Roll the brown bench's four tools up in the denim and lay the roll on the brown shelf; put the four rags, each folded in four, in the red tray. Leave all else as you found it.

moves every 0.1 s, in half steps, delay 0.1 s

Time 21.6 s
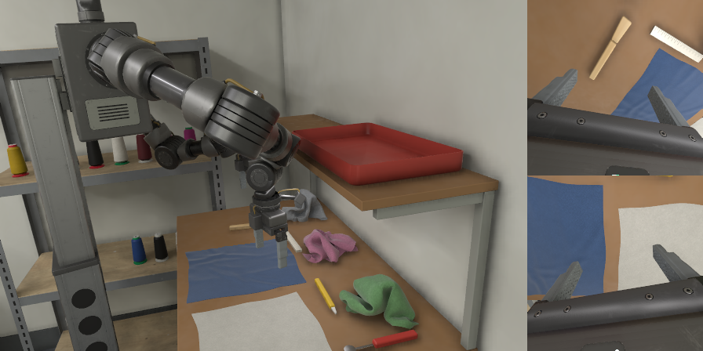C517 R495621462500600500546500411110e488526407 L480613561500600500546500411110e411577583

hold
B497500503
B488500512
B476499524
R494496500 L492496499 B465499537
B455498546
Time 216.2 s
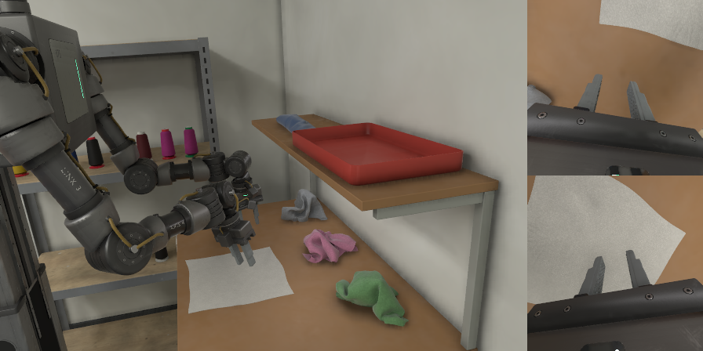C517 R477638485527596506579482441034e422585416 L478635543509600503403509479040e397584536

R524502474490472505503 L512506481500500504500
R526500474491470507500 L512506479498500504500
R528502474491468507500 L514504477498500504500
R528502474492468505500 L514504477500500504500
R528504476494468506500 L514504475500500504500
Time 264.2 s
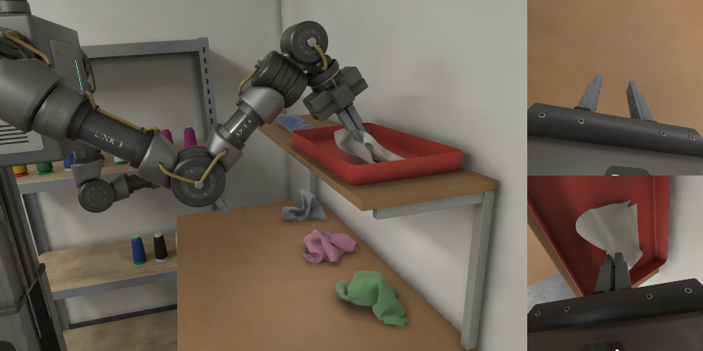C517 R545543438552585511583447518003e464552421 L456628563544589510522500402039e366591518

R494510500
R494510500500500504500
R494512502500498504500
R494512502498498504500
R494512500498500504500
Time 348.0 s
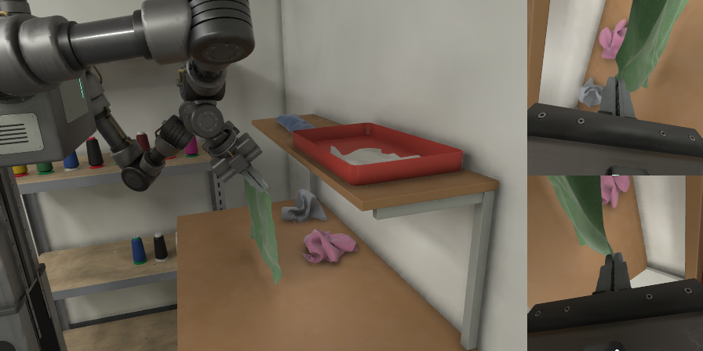C517 R494576463554582521582444511002e483488403 L480577523563578496425559470003e392584548

L500500498
hold
hold
hold
hold
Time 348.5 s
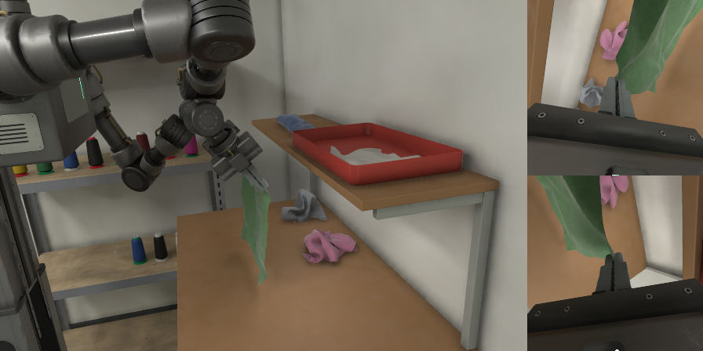C517 R494575463554582521582443511002e483487403 L480576522563577496426560470003e393584547

hold
hold
hold
hold
hold
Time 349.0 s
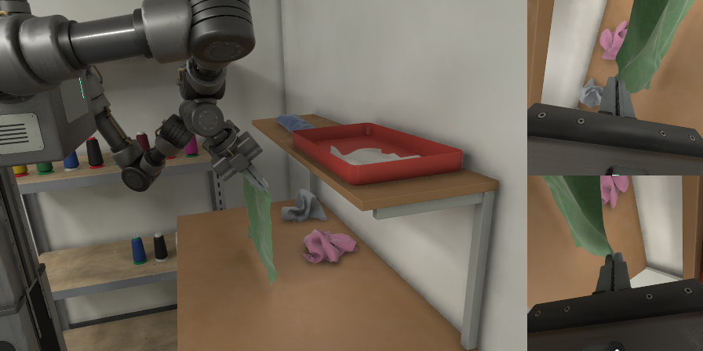C517 R494575463554582520582443511002e483487403 L481576522563577496426560470003e393584547

hold
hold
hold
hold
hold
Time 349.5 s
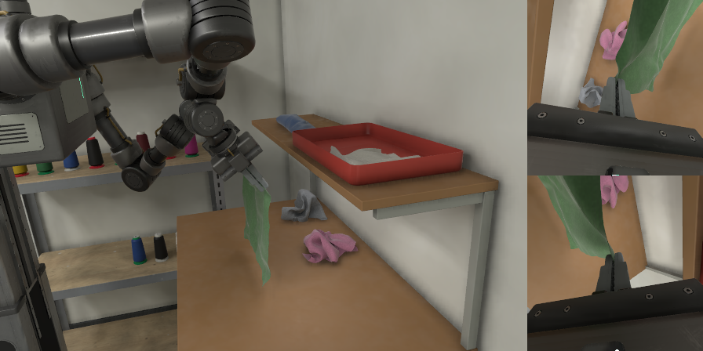C517 R494575463554582520582443511002e483487403 L481576522563577496426560470003e393584547

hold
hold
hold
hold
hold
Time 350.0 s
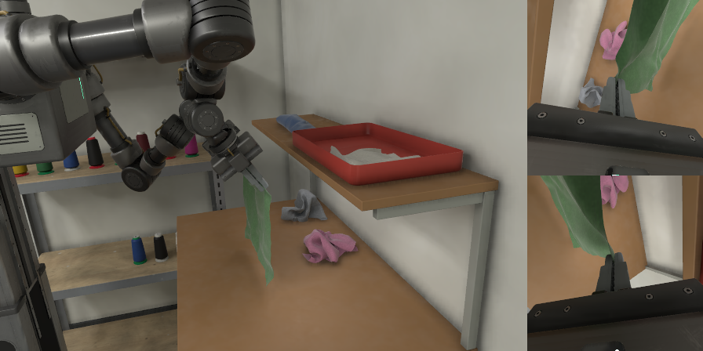C517 R494575463554582520582443511002e483487403 L481576522563577496426560470003e393584547

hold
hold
R486500497 L488498497
R472500494500498500500 L474498494
R459498491500498502500e498480528 L458498493500500502500
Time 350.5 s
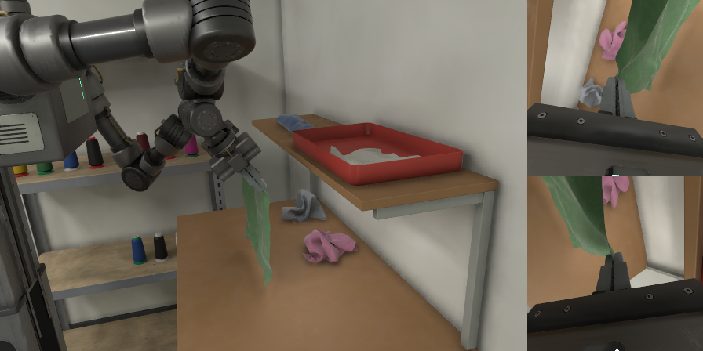C517 R493575463554582521582443511002e483487403 L480576522564577496426560470003e392584548

R449498488498500504500e495466538 L449498490
R445500488497500508500e493468542 L445500490500500502500
R445502488497498510500e493478534 L445502490500500504500
R447502488497498510500e496484528 L447500488
R447504486497498512500e494482528 L447502486498502504500
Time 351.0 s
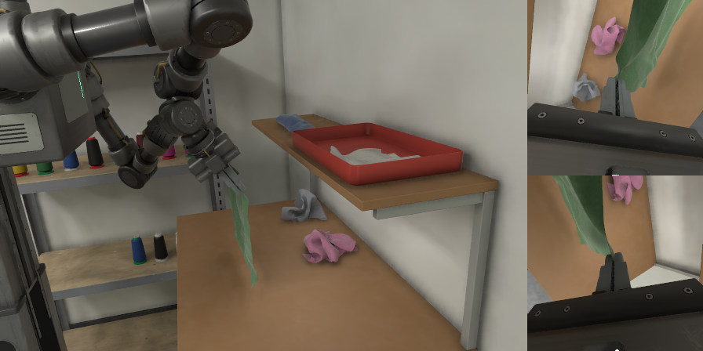C517 R479575460549585520584448513002e481481411 L466576520562578496425558469003e387584556

R445506488497498516500e495482518 L447504486
R447508490494498520500 L449506488500502504500
R459508491495498518500 L459508491
R470506494497500514500 L472508494
R486504497499500508500 L486504495
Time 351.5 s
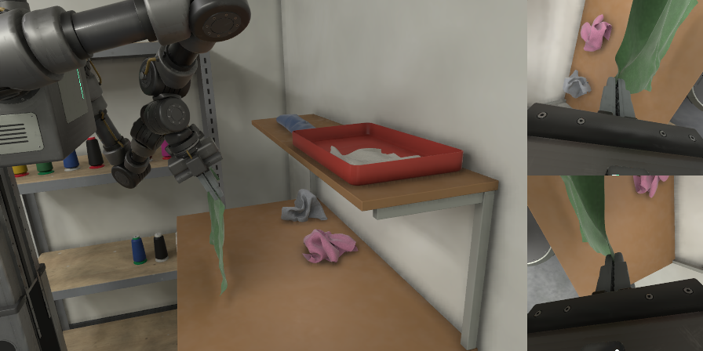C517 R467577457538591518590459516002e481478414 L454577517560580495423556470003e380585560

hold
R500500500
hold
hold
hold
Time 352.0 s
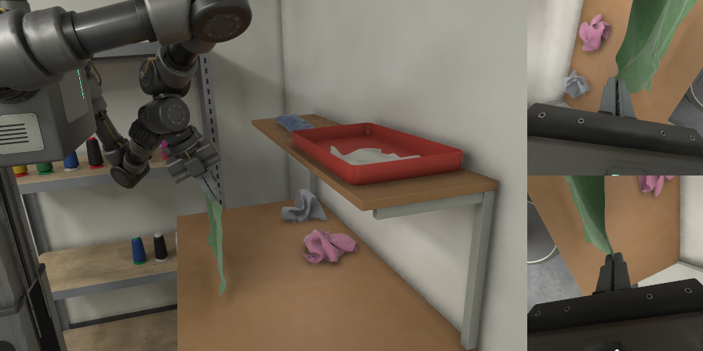C517 R466577457535592518591462516002e481478414 L452578516560580495423556470003e379585561

hold
hold
hold
hold
R506508500498500500500 L508508503502500502500
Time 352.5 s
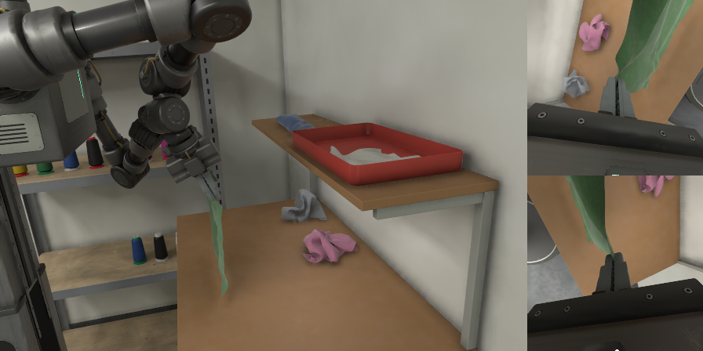C517 R466577457535592518591462516002e481478414 L452578516560580495423556470003e379585560

R516518503 L518518505
R528530504498500500500 L530530506502500504500
R536536505 L536536507502500504500
R542534507498500500500 L540536507502502506500
R541532509 L539532509502502506500
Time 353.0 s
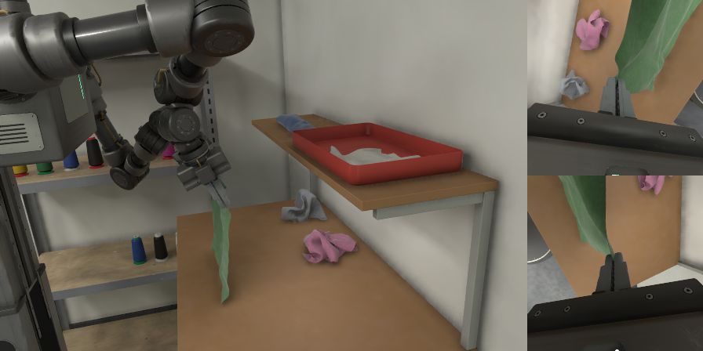C517 R472584458535592516591463517002e482484410 L459584518557582496421554471003e379586558

R541532509 L541532509502502506500
R541532509500500500500 L541532509502500506500
R541534509498500500500 L541534509502500506500
R539534509 L539534509504500506500
R539536509e500524496 L539536509504502506500
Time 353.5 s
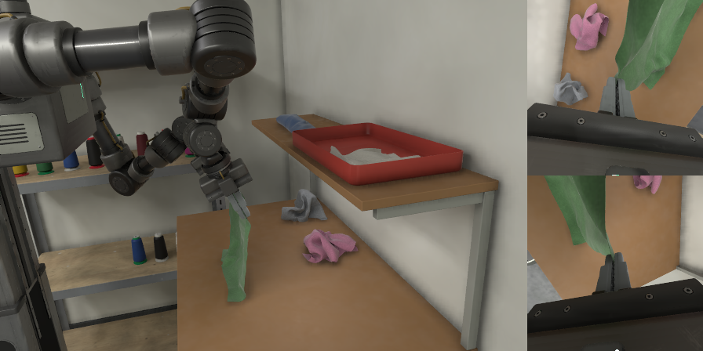C517 R483593460535593514591463517002e483493405 L470593520552585496417549473003e382587548

R537536509 L537534511504500506500
R537538509498500500500 L537538509502500506500
R536538507 L537538509502500506500
R536538507 L536538507502500506500
R536538507500500498500 L535538509504500506500
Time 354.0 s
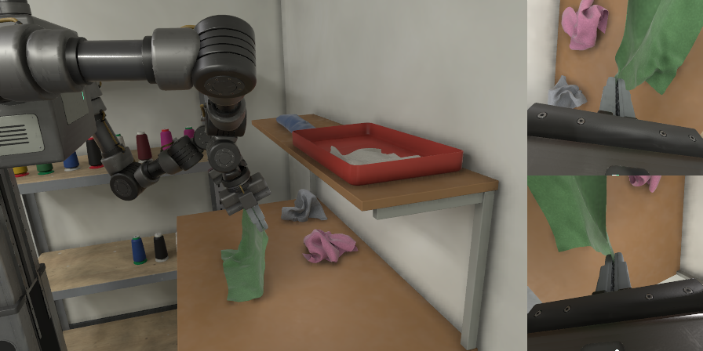C517 R492602462535593513591463518002e483501405 L479602522547588497414545474003e386588538

R533540509 L535540509504502506500
R533540509498500498500 L535540509504502506500
R533540509498500496500 L531540508504500506500
R531542508e495530518 L532542506504500506500
R530544506498500496500e495528518 L530544506
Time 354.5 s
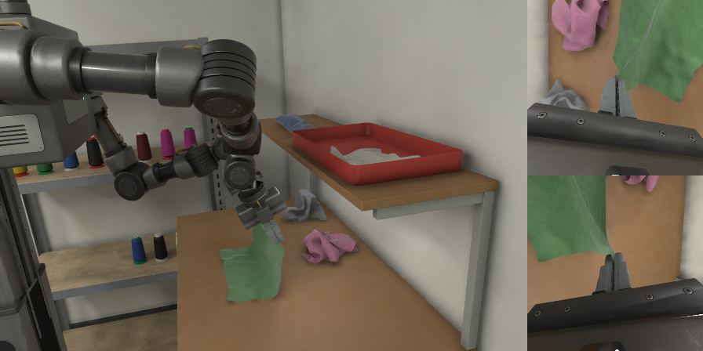C517 R502613465537592512591462518002e482509407 L489614524541591499411539476003e393586530

R528542506 L526542504502500504500
R520536504500500496500 L520536504
R514526503e494530500 L514524503504500502500
R506512500 L506512502502500500500
hold
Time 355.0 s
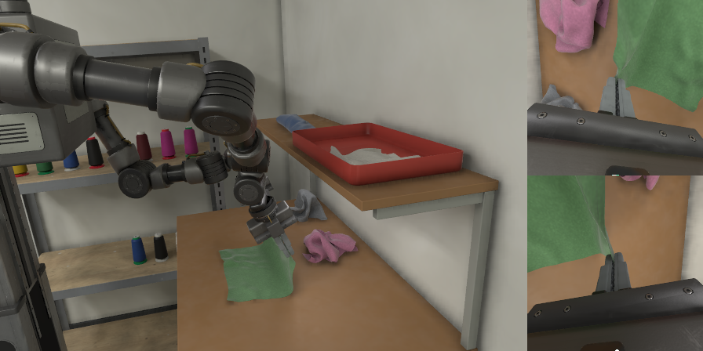C517 R507623466539591512590460518002e481517410 L494623525538593501410537478003e397583526

hold
L498500500
hold
hold
hold
hold
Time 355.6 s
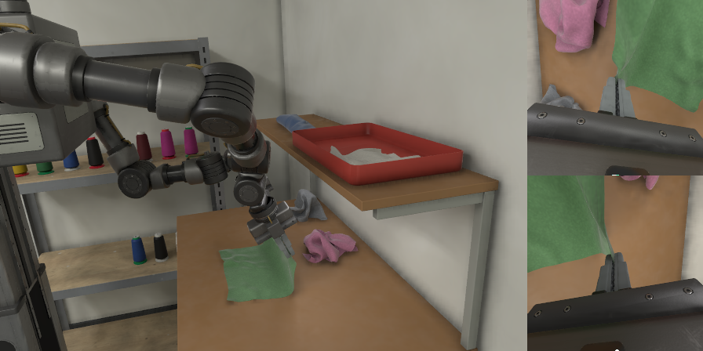C517 R507622466539591512590459518002e481518410 L494623525538592501410537477003e397583526

hold
R488494499498500504500 L488492499500500502500
R474488498497500508500 L474486496502500506500
R458488495497500508500 L460486495
R448494492 L450494494500500504500
R444504492500500502500 L444502494500500502500
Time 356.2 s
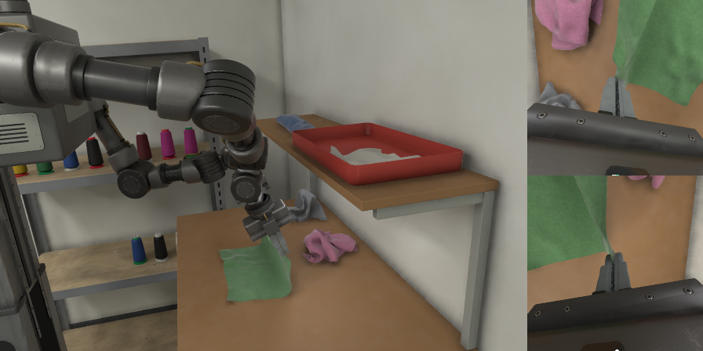C517 R503621465535593511591463519002e481516409 L490621525536593502409535477003e395584529

R442512492500500502500 L444510492
R446518492e498512504 L448518494
R448522492 L452524494502500502500
R452530492498500500500 L454530496
R454538494 L456536495502500500500
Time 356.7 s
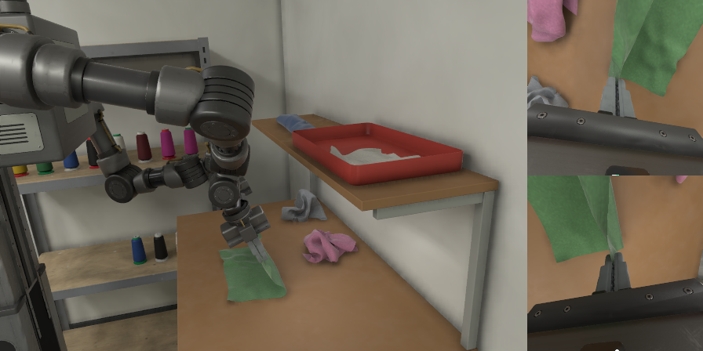C517 R490623463535593511591464519002e480519409 L477623523535594502409535477003e383589534

R458542495498500500500 L460542495502500500500
R460544493498500500500 L462544495504500500500
R462546493e484546501 L464546495e466506495
R466546495498500500500e480554494 L466546497504500502500e469506490
R470546496 L468548496e471504488
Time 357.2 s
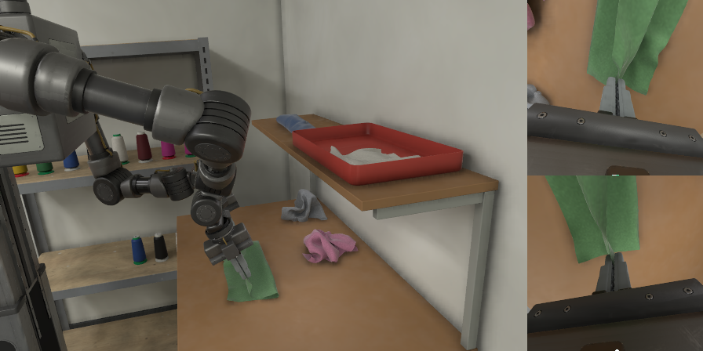C517 R478635461535593509591464519002e477530410 L466635522535594505409535478003e373591535

R472548494498500500500 L472548496504500500500e473504492
R480540496 L480540498
R488528499 L488528499502502500500
R494514500 L496514500
hold
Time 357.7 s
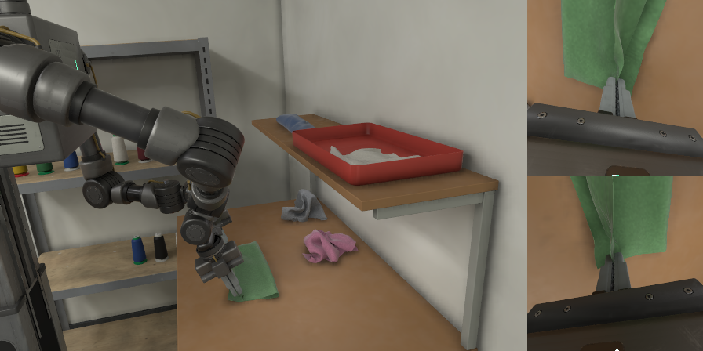C517 R472645460535593508591464520002e473540411 L460645521534594507408534480003e367592532

L500500500
hold
hold
R500502500497498508510 L498502500500498506506
R498506500495498516521 L496504500499498514520
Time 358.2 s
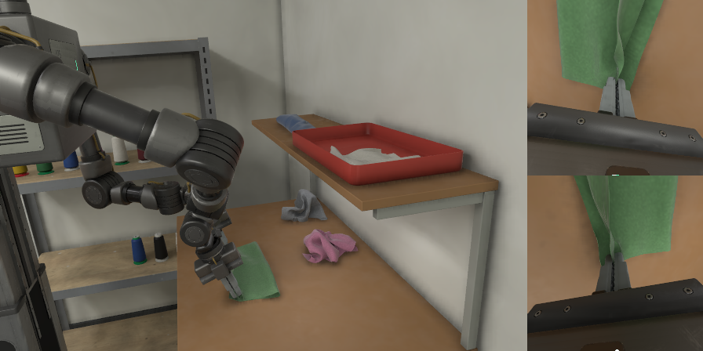C517 R471646460534594508591465520002e473540411 L459646521533594507408534480003e366592532

R496506498494500524500 L494504500496500522500
R490502497494500528531 L490504499494500528516
R484500495494500530500 L484502497494500528500
R476500494494500528503 L476500496494500528500
R470500494494500524500 L470500494494500524500
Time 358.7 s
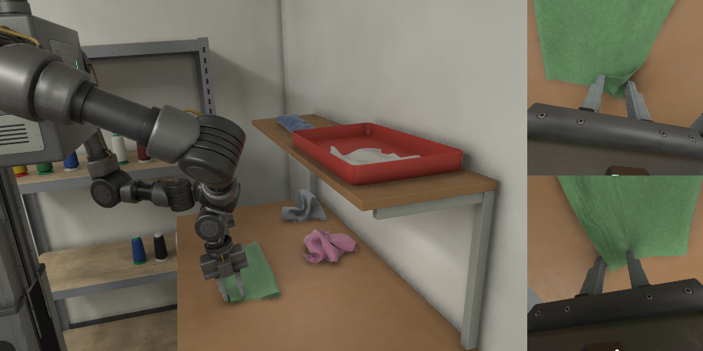C517 R469647460513599503597487522034e473538411 L457647521513599503403513478033e373591531

R466500495497500518500 L468500494497500518500
R466498493497500514500 L466498493497500514500
R469496492 L468494494
R480490496500498504500 L476492494500500504500
R490488499500496502504 L482488499500500502503
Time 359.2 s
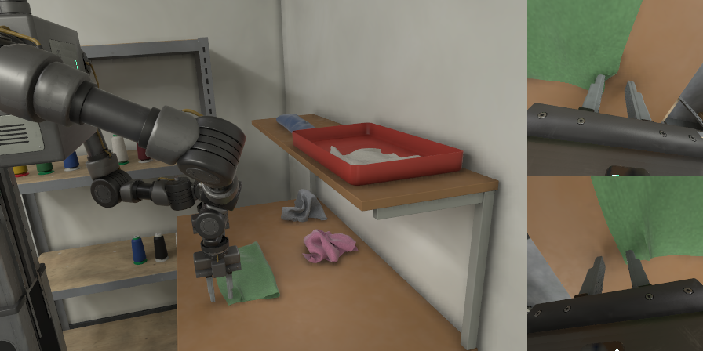C517 R461646458500600500598500522034e473539411 L449646519501600500402501478033e374591531

R498482506500490500500e507482511 L486484505500500500500
R499480508500484500505 L487482509500500498500
R501474512500476500500 L491478513500500496500
R503472512500472500500 L491476515502500494500
R505474512500474500500 L495480514502500494500
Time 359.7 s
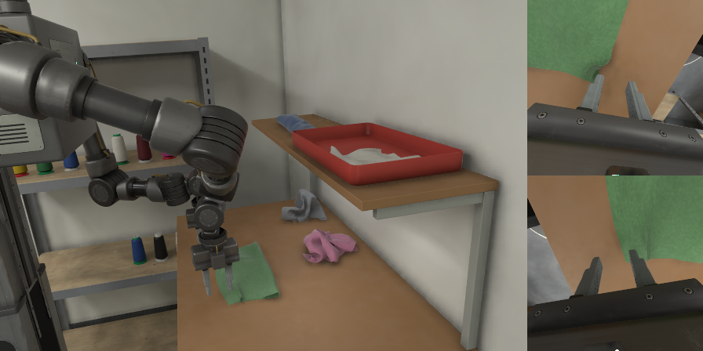C517 R461641460500600500593500536042e475535412 L445642521502600501402502478036e370591535

R505480508500480500500 L497484510500500496500
R504490506
R502498502500498500503
R500500500500500500500 L500500500
hold
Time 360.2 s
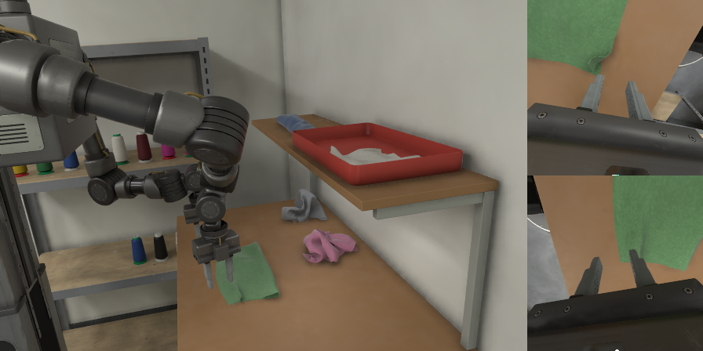C517 R462638461500600500589500546045e476531414 L445639523505600501403505478036e368591538

hold
hold
R502500504500494500500 L506500506502504496500
R505500508500486500504 L511500515504506494500
R507500515500478500500 L516498525507510492500
R507500517500474500503 L520498532509514493503
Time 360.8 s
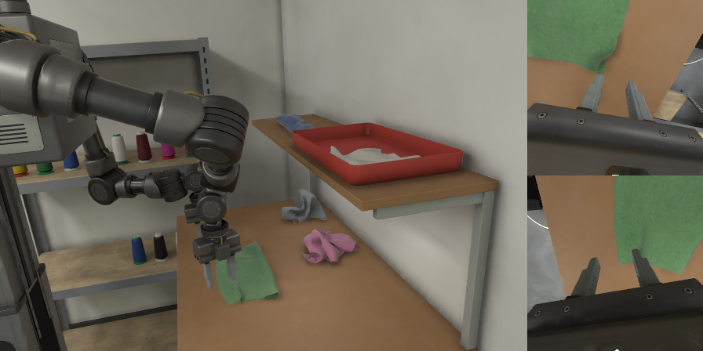C517 R462638462500600500585500552049e476531415 L446639525507600503402508481036e368591539

R509500519498472500500 L521498534511516491500
R509500519498472500503 L522498532511516491500
R509500519500470500500 L522496530511516491500
R508500521500470500500e500486526 L522496530511516491500
R510500521500472500500e498488528 L522496530509516491500
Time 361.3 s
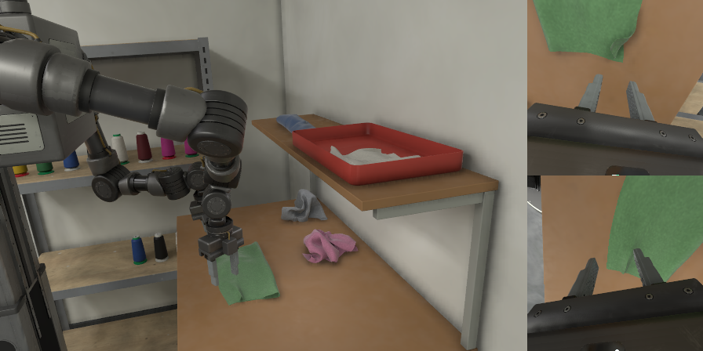C517 R464638467500600500569500572055e476529421 L452638533516598511401516496039e369591544

R510500523500472500503 L520496530509516491500
R510500523500472500500e495500518 L520496530509516491500
R510500523500470500500e495506514 L520496528511518491500
R510500523500470500500e495504516 L522494528511518491500
R510500523500470500500 L522494528509518491503
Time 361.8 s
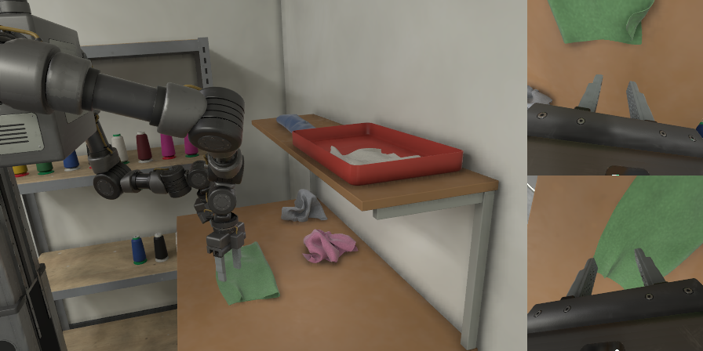C517 R467638473500600499548501588058e475528427 L457637541526595516404524513039e368590548

R512502527500470498500e492502521 L522494528509518491500
R512504529500468498503e488510519 L520494528509518491500
R512506533500466500500 L520490528509518491500
R515508535500464500500 L520490524509518493500
R515512537502464500500e483512537 L522490524511518493500
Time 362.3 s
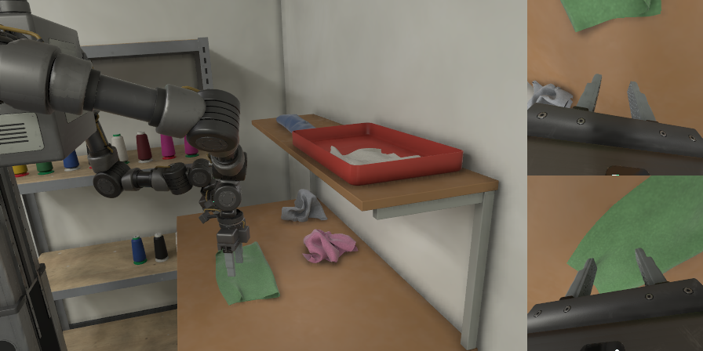C517 R470639481500600499520501598061e472529434 L463635548536592518410530531042e367589551

R515514537502464500500e479518533 L522488526511518491503e499500510
R515514537500464500500e477520532 L520488526511518491500
R515512533500468498500e477520532 L520488524511518493500
R512510529500472498500e478520526 L520486526513520493500
R508508525500478500500e478518522 L520486524513520493500
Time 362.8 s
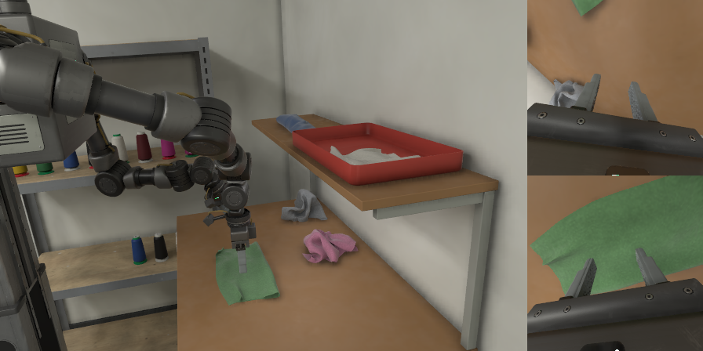C517 R474643490500600500489500599061e467533443 L469632554545587520418531548045e367589553

R507506517500484500500e485512517 L520486524515520491500
R503506510500490500500 L520486522515522491500
L518486521515522493500
L518484521515522493500
L518482521513522493500
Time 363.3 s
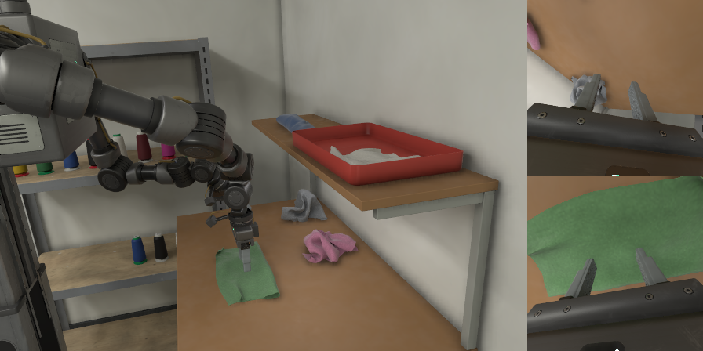C517 R475644493500600500478500598061e463536447 L474629560555581521431529567045e367587560

L519482519513524493500
L519482517513524493500
L519482517513524493500
L519480519515526493500e498490524
L517480517515524493500
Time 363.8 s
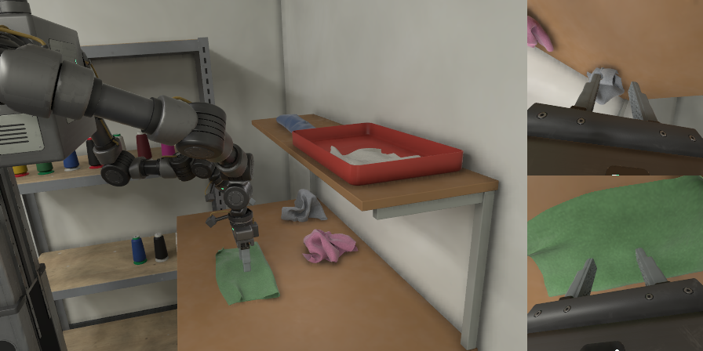C517 R475644493500600500479500598061e463536447 L479624565564575518449523583045e367584567

L513484513513520493500
L509488509508514495500
hold
hold
hold
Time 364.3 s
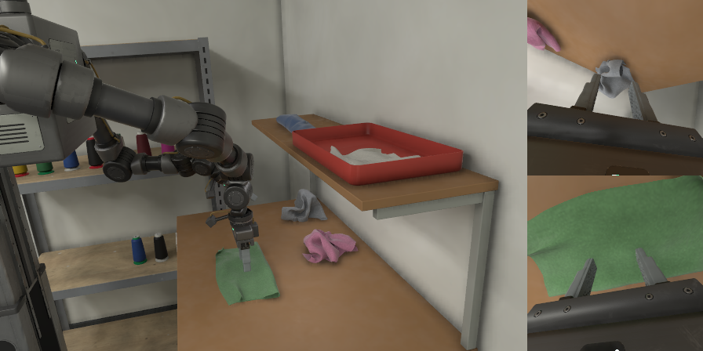C517 R475644493500600500479500598061e463536447 L481621568569571515461518590045e367582572

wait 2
R500502500
R500506500
R500510500e492516495
R500510498
R500512498
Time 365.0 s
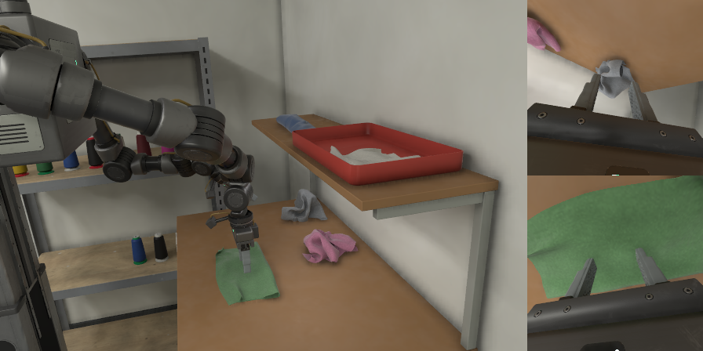C517 R475645493500600500479500598061e463538447 L481621568569571515461518590045e367582572

R500510500
R500512500
R500512500
R500512500
R500508498502500500500
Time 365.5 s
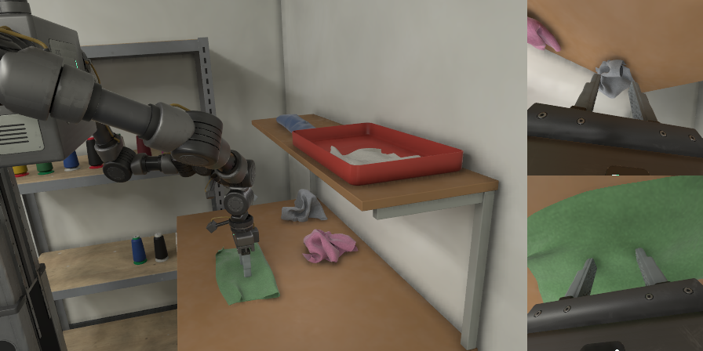C517 R475648493500600500479500598061e461540448 L481621568569571515461518590045e367582572

R502506498
R500500500500500500500
hold
hold
R502500498
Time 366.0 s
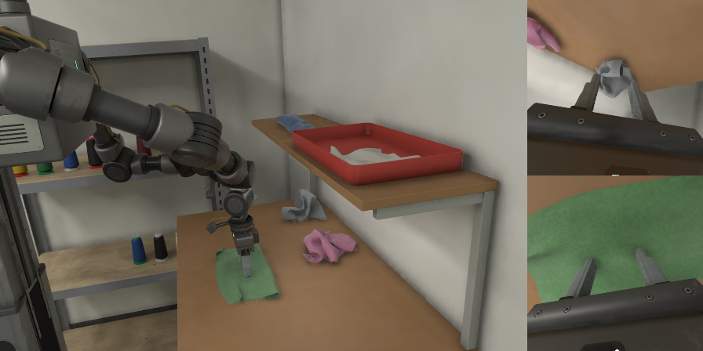C517 R475649493500600500479500598061e460541448 L481621568569571515461518590045e367582572

hold
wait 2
R500504498
hold
R500506498
hold
